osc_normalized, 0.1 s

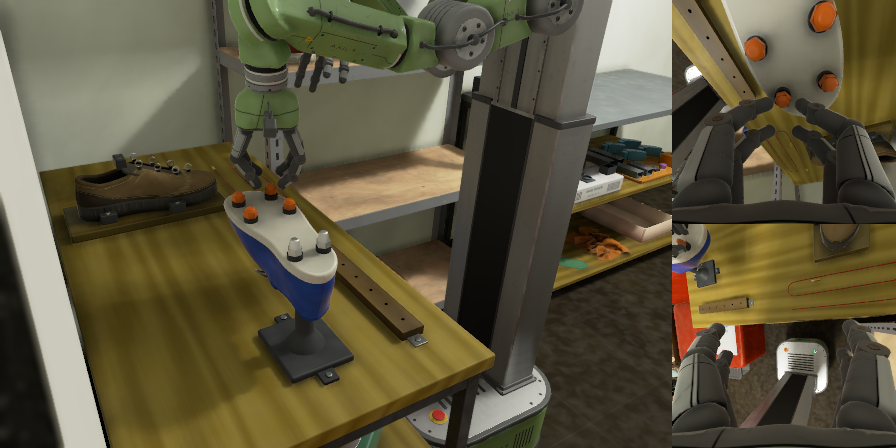R 344 -163 268, 37 32 -87, 0 -94 -34, 126, tips 18 -74 147, 18 74 147, -18 74 147, -18 -74 147. L 581 129 202, -5 -16 -99, 93 -36 1, 23, tips 18 19 146, 18 -20 147, -18 -18 146, -18 18 146. Base. Camera 872 878 538, -43 -77 -47, -88 47 2

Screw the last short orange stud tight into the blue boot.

[0.000, 0.000, 0.000, 0.000, 0.000, 0.000, -1.00, 0.000, 0.000, 0.000, 0.000, 0.000, 0.000, 0.000, 0.000, 0.000, 0.000, 0.000, 0.000, 0.022, 0.000, -0.001, -0.006, -0.003, 0.330, 0.64, 0.000, 0.000, 0.000, 0.000, 0.000, 0.000, 0.000, 0.000, 0.000, 0.000, 0.000, 0.000, 0.000, 0.000, 0.000]
